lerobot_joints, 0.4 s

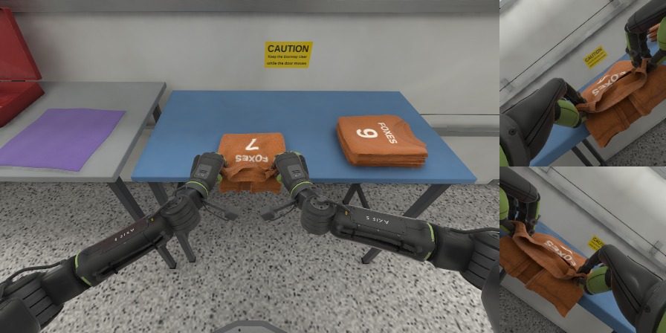R joints 49 40 -80 112 -26 -56 89, 547 -76 785, 65 17 -74, 72 17 67, 0, tips 16 35 125, 21 49 125, 8 49 125, -12 47 121, -28 86 110. L joints 30 34 -56 111 -24 -48 69, 548 80 784, 65 -16 -74, -72 17 -67, 0, tips 16 -36 125, 21 -52 126, 6 -50 126, -12 -47 122, -28 -48 109. Torso joints 303. Base. Head 0 47. Camera 100 0 1272, 68 0 -73, 0 -100 0
{"right_j1.pos": 48.6, "right_j2.pos": 40.3, "right_j3.pos": -80.0, "right_j4.pos": 111.6, "right_j5.pos": -25.8, "right_j6.pos": -55.6, "right_j7.pos": 89.5, "right_grip.pos": 0, "right_thumb_x.pos": 16.1, "right_thumb_y.pos": 35.2, "right_thumb_z.pos": 124.8, "right_index_x.pos": 20.9, "right_index_y.pos": 49.5, "right_index_z.pos": 125.4, "right_middle_x.pos": 8.1, "right_middle_y.pos": 49.2, "right_middle_z.pos": 125.4, "right_ring_x.pos": -12.1, "right_ring_y.pos": 46.9, "right_ring_z.pos": 121.2, "right_little_x.pos": -27.9, "right_little_y.pos": 85.6, "right_little_z.pos": 109.7, "left_j1.pos": 29.5, "left_j2.pos": 34.5, "left_j3.pos": -55.7, "left_j4.pos": 111.4, "left_j5.pos": -23.9, "left_j6.pos": -48.0, "left_j7.pos": 68.8, "left_grip.pos": 0, "left_thumb_x.pos": 15.9, "left_thumb_y.pos": -35.8, "left_thumb_z.pos": 124.7, "left_index_x.pos": 21.1, "left_index_y.pos": -51.8, "left_index_z.pos": 126.0, "left_middle_x.pos": 5.5, "left_middle_y.pos": -50.4, "left_middle_z.pos": 126.2, "left_ring_x.pos": -12.3, "left_ring_y.pos": -47.3, "left_ring_z.pos": 121.7, "left_little_x.pos": -28.0, "left_little_y.pos": -48.5, "left_little_z.pos": 109.4, "t1.pos": 303.0, "forward.pos": 0.0, "left.pos": 0.0, "turn_left.pos": 0.0, "pan.pos": 0.1, "tilt.pos": 46.9}

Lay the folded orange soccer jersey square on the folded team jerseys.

{"right_j1.pos": 48.5, "right_j2.pos": 40.3, "right_j3.pos": -80.1, "right_j4.pos": 111.5, "right_j5.pos": -25.7, "right_j6.pos": -55.6, "right_j7.pos": 89.5, "right_grip.pos": 0, "right_thumb_x.pos": 20.1, "right_thumb_y.pos": 74.7, "right_thumb_z.pos": 103.9, "right_index_x.pos": 18.6, "right_index_y.pos": 26.9, "right_index_z.pos": 114.5, "right_middle_x.pos": 4.6, "right_middle_y.pos": 38.1, "right_middle_z.pos": 119.1, "right_ring_x.pos": -12.1, "right_ring_y.pos": 46.8, "right_ring_z.pos": 121.1, "right_little_x.pos": -27.9, "right_little_y.pos": 85.6, "right_little_z.pos": 109.7, "left_j1.pos": 26.9, "left_j2.pos": 34.3, "left_j3.pos": -54.6, "left_j4.pos": 112.2, "left_j5.pos": -29.8, "left_j6.pos": -46.6, "left_j7.pos": 70.8, "left_grip.pos": 0, "left_thumb_x.pos": 20.3, "left_thumb_y.pos": -75.9, "left_thumb_z.pos": 103.2, "left_index_x.pos": 19.0, "left_index_y.pos": -27.8, "left_index_z.pos": 113.9, "left_middle_x.pos": 4.9, "left_middle_y.pos": -37.4, "left_middle_z.pos": 118.4, "left_ring_x.pos": -12.3, "left_ring_y.pos": -47.3, "left_ring_z.pos": 121.7, "left_little_x.pos": -27.9, "left_little_y.pos": -48.4, "left_little_z.pos": 109.4, "t1.pos": 302.8, "forward.pos": -0.2, "left.pos": 0.0, "turn_left.pos": 0.0, "pan.pos": 0.0, "tilt.pos": 47.0}
